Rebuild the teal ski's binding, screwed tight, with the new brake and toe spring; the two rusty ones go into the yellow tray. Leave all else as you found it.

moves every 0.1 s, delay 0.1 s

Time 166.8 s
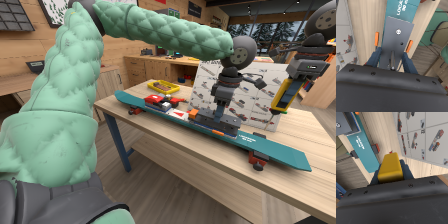C534 R604548338500600500554500584042e663486226 L549566335500600501447501415055e431485371

L499503499
L499503499
L499503499
L500503499
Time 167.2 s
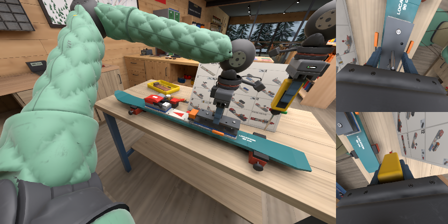C534 R604548338500600500554500584042e663486226 L549569335500600501447501416055e431487372

hold
hold
L499498499
hold
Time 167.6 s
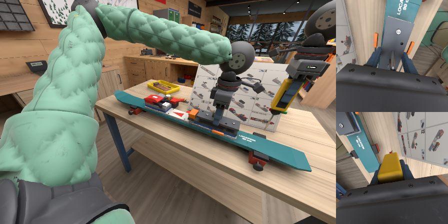C534 R604548338500600500554500584042e663486226 L549569335500600501447501416055e431487372

hold
hold
L500499499
L499501499
L499503499
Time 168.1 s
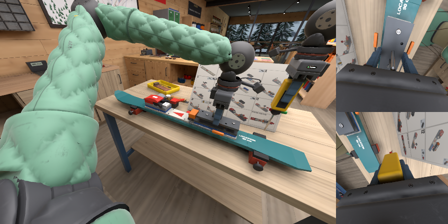C534 R604548338500600500554500584042e663486226 L549570335500600501447501415055e432487372

L499504499
L499503499
L499503499
L500503499
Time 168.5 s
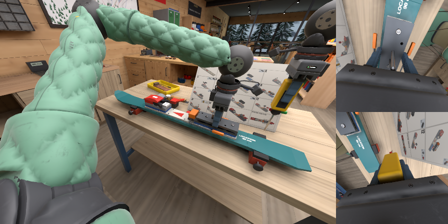C534 R604548338500600500554500584042e663486226 L549572335500600501447501415055e432488372

L500503499
L499502499
L499501499500500500500
hold
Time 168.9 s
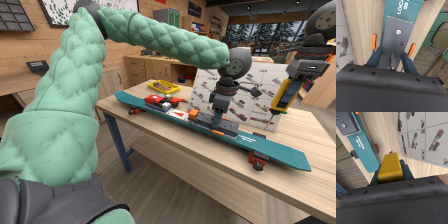C534 R604548338500600500554500584042e663486226 L549573335501600500447501415055e432488373

hold
L499498499500500500500
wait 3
L500499499500500500513
hold
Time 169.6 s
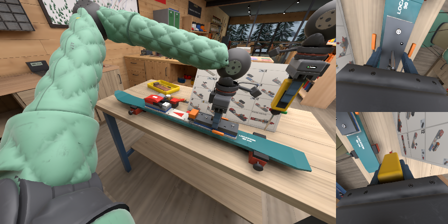C534 R604548338500600500554500584042e663486226 L549573335501600500447501415055e432488373

hold
hold
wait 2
R498492499500505500500
R496485498500511500500
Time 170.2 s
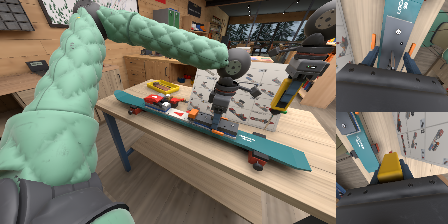C534 R604548338500600500554500584042e662485226 L549573335501600500447501415068e432488373

R492481497500521500500
R490480496500530500500e486481501
R489481496500535500500e484478500
R488482496500536499500e483478500
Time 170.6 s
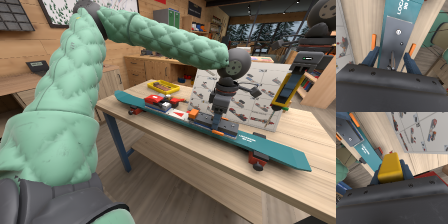C534 R601541337499600500580501560042e657477224 L549573335501600500447501415068e432488373

R488484496500537499500e482479501
R488485496500537500500e482479500
R488486496501537500500e481479499
R488487496500537500500e480479499 L499497499
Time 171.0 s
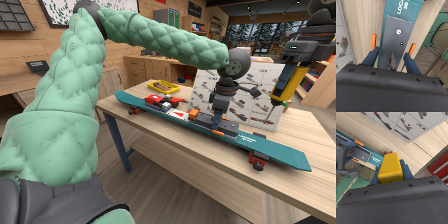C534 R596535335500600500600500509042e649467221 L549573335501600500447501415068e432488373

R488487496500537500500e478479500 L499490499501500501500
R488487496500537500500e480481501 L500480499
R489487495500537499500e490491503 L500466499500500499500
R489488496500537500500e493495505 L500454500498499496460
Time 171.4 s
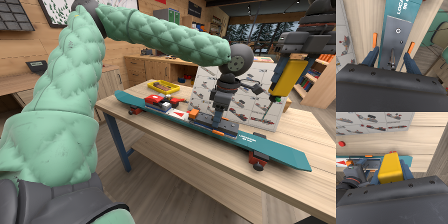C534 R591530334500600500589500455042e642459219 L549568335501600501447501415068e430486371

R489489496500536500500e497499506 L502449501495497487460
R488488496500537500500e495497505 L503449503491495478460
R487488496500537500500e497499506 L503458504487493471460
R487488496500537500500e494496505 L504467505485492467500
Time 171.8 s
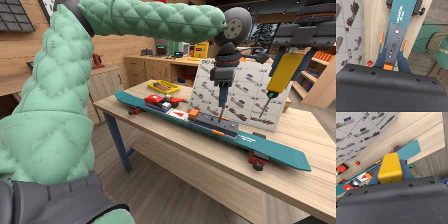C534 R586526333500600500552500415042e639457219 L550547336524597492452505412025e411492370

R489490496500537500500e496498506 L504474506483492465500e443549503
R489490496500536500500e499501507 L504479506482493466500e448544498
R490490495500535500500e498501507 L504485504485495472500e462538498
R491490495500533500500 L507490501488497479500e478525499
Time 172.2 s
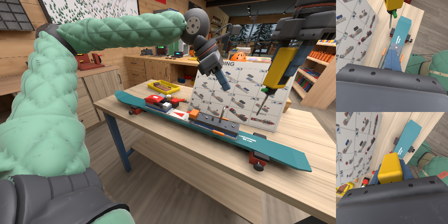C534 R582523331500600500500500400042e638456218 L552537339568570476464503407000e390509368

R494493496500525501500 L517495495493498489500e502500501
R496494497500517500500e496498505 L526497490e522483505
R500496497500508500500e503504508 L528499488500500499500
L523499491
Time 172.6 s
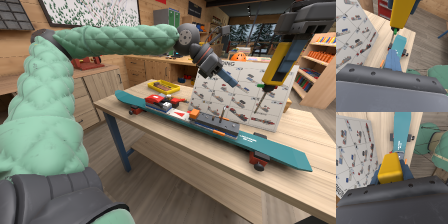C534 R579520330500600500468500405042e636453217 L560535337577558473467500406000e395505369

L512499494
hold
hold
hold
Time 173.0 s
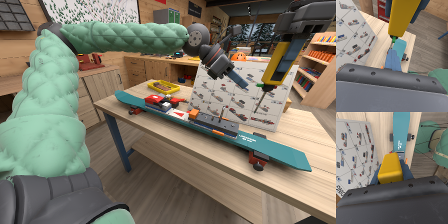C534 R578520331500600500467500406042e635453217 L564535335577557473467500406000e397503369

R501498498500501500500
hold
L502499498
L502499498
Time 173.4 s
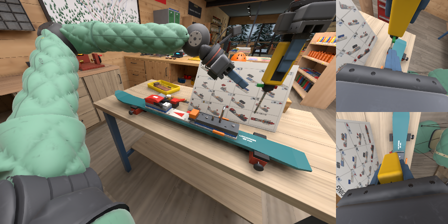C534 R579520331500600500466500406042e635453217 L564535335577557473467500406000e398503370

hold
L501499498
hold
hold
L506499496
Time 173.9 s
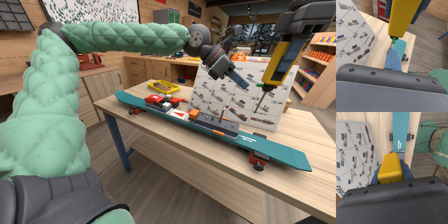C534 R579520331500600500466500406042e635453217 L565535335577557473467500406000e398502370

L512500494
L514500494
L512499494
L509498495
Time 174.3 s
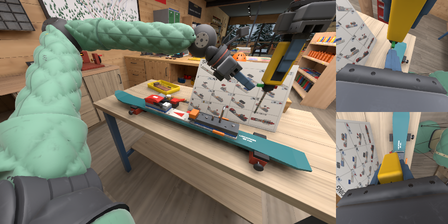C534 R579521330500600500466500406042e635453217 L570536333577557473467500406000e403499370

L507498496
hold
hold
hold
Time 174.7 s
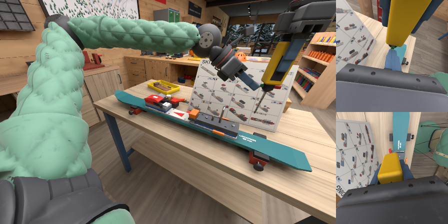C534 R579520331500600500466500406042e635453218 L572535333577557473467500406000e405498370

hold
hold
L499498498
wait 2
L500499499
hold
R500498499501499500500 L499499499
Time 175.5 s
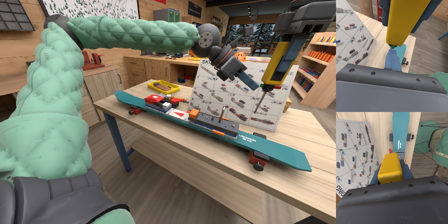C534 R579520331500600500466500406042e635453217 L571535333577557473467500406000e405498370

R498497499501495500500 L491499502
R495496499500489500500 L479498506
R490494501500479500500 L464498511
R486492503500471500500 L453499515
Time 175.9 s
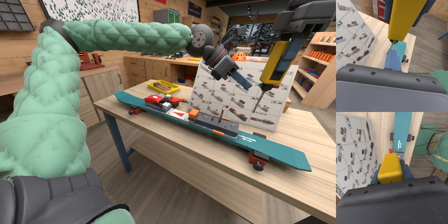C534 R576520331500600500483500401042e636455220 L562535336578557473467500406000e395504369

R484491503500466500500 L456500515
R483490503500464500500 L466503514501500502540
R485491502500464500500e506513524 L474511519504501507540
R485492503500464501500e505513525 L476517528507502511540
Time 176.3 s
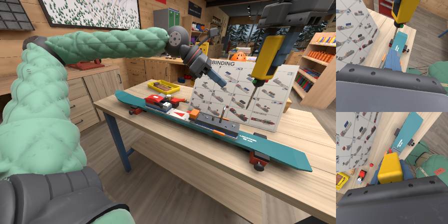C534 R570516333500600500535500406042e640460228 L547538344575560474466501406012e381514365

R484492503500464501500e504514526 L473518537508503515540
R483492503500463500500e503514527 L468517544509503518538
R483492503500464500500e503514527 L465515547510504519500
R483492503500464500500e502515527 L465514548511504519500e502500502
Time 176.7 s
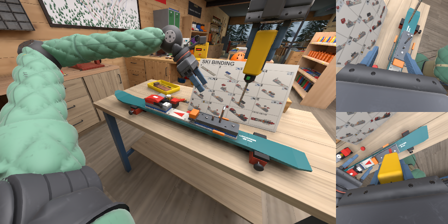C534 R562514335500600500578500437042e642465236 L533545362558579479461504408072e377516363

R483493502500463500500e502516527 L465514549511504520500e505498503
R484495503501464500500e501516528 L465514548510504520500e507496503
R483495503500464501500e500516528 L465513548509504520500e508494503
R483496502500463501500e499516529 L464515549509504520500e509494504
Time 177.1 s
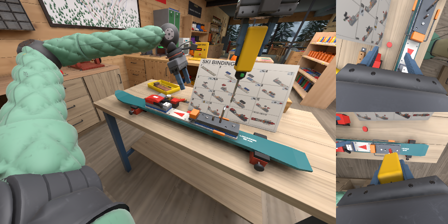C534 R555512337500600500599500487042e642470246 L518552383532594488454505411072e378515363

R483497503500464500500e499517529 L464516548509504520500e511495505
R483499503500464500500e498518529 L466518545509504519500e511496506
R483501503500463500500e497519530 L471524538507504516500e511499507
R484503503500464500500e498520529 L479527528505503512500e510502507
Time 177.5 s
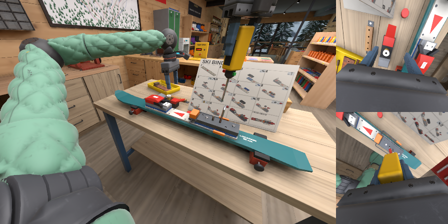C534 R548512339500600500591500541042e642477256 L504561402507600497447501415072e380514364

R484509502500465500500e498522529 L489523515504502507500e508504507
R485515502500466501500e499525529 L497516504502501503500
R487524501500472501500e501526526 L501507499501500501500
R491531500500480500500 L501501498
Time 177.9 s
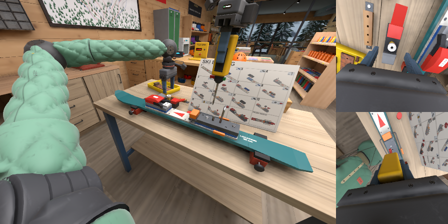C534 R541520340500600500562500579042e642486266 L501569406500600500446500416072e381516365

R496530499500489500500
R499524499
R500515499
R500509498
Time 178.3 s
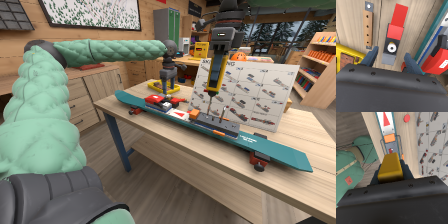C534 R540531340500600500553500585042e643492270 L501569406500600500446500416072e381516365

hold
hold
hold
R500503499
